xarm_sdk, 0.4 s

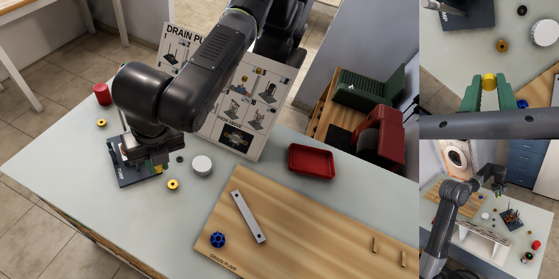R 757 -44 165, -1 0 -100, -80 59 0, 20. Base. Camera 962 153 646, -55 -22 -80, -48 88 9
arm.set_servo_cartesian([756.6, -44.1, 164.7, 179.7, -0.2, -126.5])
arm.set_gripper_position(154)
base.move(0.0, 0.0, 0.0)

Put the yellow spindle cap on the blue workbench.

arm.set_servo_cartesian([767.8, -14.5, 74.5, 179.8, 0.0, -126.4])
arm.set_gripper_position(78)
